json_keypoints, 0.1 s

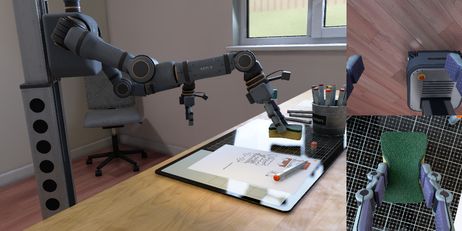R 733 -468 809, 43 -25 -87, -50 -87 0, 43. L 532 216 649, 0 0 -100, 0 -100 0, 106. Camera 327 -1429 1109, 7 97 -24, 99 -9 -6
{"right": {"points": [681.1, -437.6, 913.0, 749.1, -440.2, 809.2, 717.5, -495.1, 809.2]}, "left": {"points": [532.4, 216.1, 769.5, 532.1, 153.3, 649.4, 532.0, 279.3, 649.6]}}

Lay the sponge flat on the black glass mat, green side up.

{"right": {"points": [658.5, -370.1, 916.6, 726.1, -373.1, 812.8, 695.1, -427.1, 812.8]}, "left": {"points": [532.0, 216.5, 769.5, 531.9, 153.7, 649.4, 531.7, 279.7, 649.6]}}
